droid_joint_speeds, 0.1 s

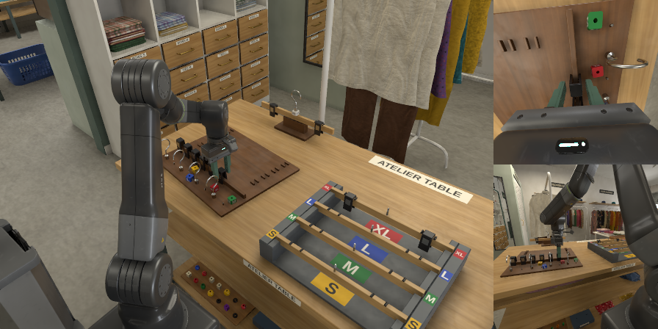R joints -30 36 85 0 60 -51, 522 190 52, -1 0 -100, -99 17 1, 38. Torso joints 343. Base. Camera -177 -564 834, 59 54 -59, 65 -76 -5

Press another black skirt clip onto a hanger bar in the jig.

[0.00, 0.00, 0.00, 0.00, 0.00, 0.00, 1.00, 0.000, 0.000, 0.000, 0.00]
